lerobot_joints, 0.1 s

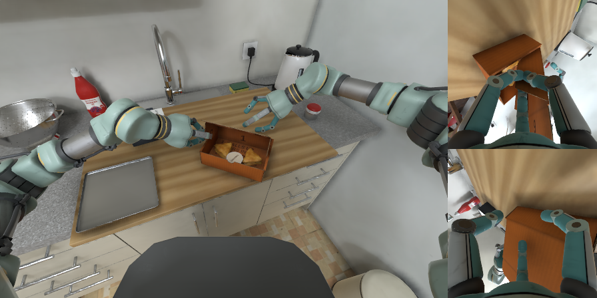R joints 92 36 -100 73 -63 64 -18, 618 -97 121, 8 72 -69, -91 -22 -34, 72, tips 0 -44 146, 38 22 146, -38 22 146. L joints 63 43 -59 123 -142 74 59, 529 61 135, 50 -59 -64, 86 25 44, 1, tips 0 8 146, 6 -1 146, -10 -6 146. Torso joints 402. Base. Head 0 47. Camera 107 0 527, 68 0 -73, 0 -100 0
{"right_j1.pos": 92.1, "right_j2.pos": 35.7, "right_j3.pos": -99.9, "right_j4.pos": 72.7, "right_j5.pos": -62.8, "right_j6.pos": 63.6, "right_j7.pos": -18.2, "right_grip.pos": 51, "right_thumb_x.pos": 0.0, "right_thumb_y.pos": -44.3, "right_thumb_z.pos": 146.2, "right_index_x.pos": 37.7, "right_index_y.pos": 21.8, "right_index_z.pos": 146.4, "right_middle_x.pos": -37.9, "right_middle_y.pos": 22.1, "right_middle_z.pos": 146.5, "left_j1.pos": 62.6, "left_j2.pos": 42.5, "left_j3.pos": -59.5, "left_j4.pos": 123.1, "left_j5.pos": -142.1, "left_j6.pos": 74.1, "left_j7.pos": 59.1, "left_grip.pos": 1, "left_thumb_x.pos": 0.0, "left_thumb_y.pos": 7.8, "left_thumb_z.pos": 146.2, "left_index_x.pos": 6.3, "left_index_y.pos": -1.1, "left_index_z.pos": 146.4, "left_middle_x.pos": -10.1, "left_middle_y.pos": -5.9, "left_middle_z.pos": 146.5, "t1.pos": 402.4, "forward.pos": 0.0, "left.pos": 0.0, "turn_left.pos": 0.0, "pan.pos": 0.0, "tilt.pos": 46.9}

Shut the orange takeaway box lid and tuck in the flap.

{"right_j1.pos": 93.2, "right_j2.pos": 38.7, "right_j3.pos": -100.9, "right_j4.pos": 79.2, "right_j5.pos": -64.2, "right_j6.pos": 57.6, "right_j7.pos": -9.6, "right_grip.pos": 51, "right_thumb_x.pos": 0.0, "right_thumb_y.pos": -44.9, "right_thumb_z.pos": 146.3, "right_index_x.pos": 38.2, "right_index_y.pos": 21.7, "right_index_z.pos": 146.2, "right_middle_x.pos": -38.0, "right_middle_y.pos": 22.2, "right_middle_z.pos": 146.4, "left_j1.pos": 62.6, "left_j2.pos": 42.5, "left_j3.pos": -59.4, "left_j4.pos": 123.1, "left_j5.pos": -141.9, "left_j6.pos": 74.1, "left_j7.pos": 59.1, "left_grip.pos": 0, "left_thumb_x.pos": 0.0, "left_thumb_y.pos": -0.6, "left_thumb_z.pos": 141.6, "left_index_x.pos": -6.5, "left_index_y.pos": 3.9, "left_index_z.pos": 138.6, "left_middle_x.pos": 0.8, "left_middle_y.pos": 0.9, "left_middle_z.pos": 139.6, "t1.pos": 402.4, "forward.pos": 0.0, "left.pos": 0.0, "turn_left.pos": 0.0, "pan.pos": -0.2, "tilt.pos": 46.9}
